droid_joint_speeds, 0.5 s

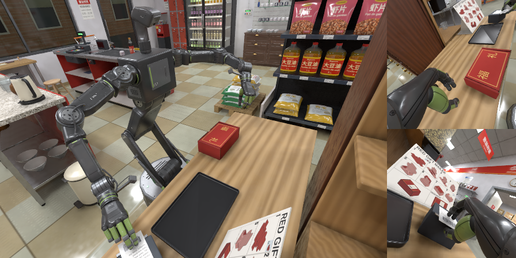R joints 46 78 -87 69 -69 -33 171, 519 -655 879, 66 -23 -71, 66 -26 70, 28, tips 15 26 124, 23 68 126, 6 68 125, -10 40 66, -22 39 60. L joints 83 54 -87 90 103 -51 -3, 533 191 967, -16 -20 -97, -79 61 0, 26, tips 15 -27 124, 24 -68 126, 6 -68 125, -10 -40 66, -22 -39 60. Torso joints 436. Base. Camera 868 -758 1477, -49 67 -56, 83 56 -7

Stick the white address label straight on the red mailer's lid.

[0.00, 0.00, 0.00, 0.00, 0.00, 0.00, 0.00, 0.84, 0.001, 0.010, -0.001, 0.000, -0.014, 0.000, 0.000, -0.014, 0.000, 0.000, 0.000, 0.000, 0.000, 0.000, 0.000, 0.00, 0.00, 0.00, 0.00, 0.00, 0.00, 0.00, 0.73, 0.000, 0.000, 0.000, 0.000, 0.000, 0.000, 0.000, 0.000, 0.000, 0.000, 0.000, 0.000, 0.000, 0.000, 0.000, 0.000, 0.000, 0.000, 0.000]
